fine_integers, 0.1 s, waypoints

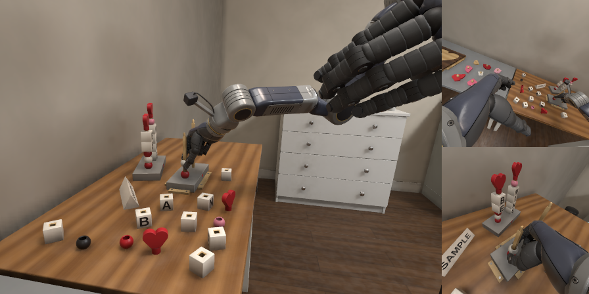R 613 -311 70, 42 4 -91, 16 -99 3, 11, tips 16 28 124, 15 63 125, 7 44 68, -10 41 61, -21 41 55. L 445 160 320, 8 -80 -59, -99 -15 6, 96, tips 15 12 123, 21 -106 124, 4 -106 125, -13 -107 122, -28 -104 102. Base. Camera 643 400 321, -17 -94 -28, -98 17 2
61266,-31059,6998,-30518,-2629,-6836,1051,1570,2783,12409,1526,6268,12506,682,4400,6836,-992,4071,6079,-2147,4053,5470,44478,16018,32020,18039,-15077,8526,9600,1501,1195,12310,2112,-10563,12425,397,-10616,12531,-1257,-10691,12154,-2815,-10435,10223,0,0,0

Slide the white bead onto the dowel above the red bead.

61275,-31004,5911,-30507,-2631,-6881,0,1512,3105,12334,1578,6013,12456,678,4397,6781,-999,4132,6032,-2110,4049,5455,44476,16051,32004,18033,-15079,8535,9600,1501,1195,12310,2112,-10562,12425,397,-10616,12531,-1257,-10691,12154,-2815,-10435,10223,-1,1,0
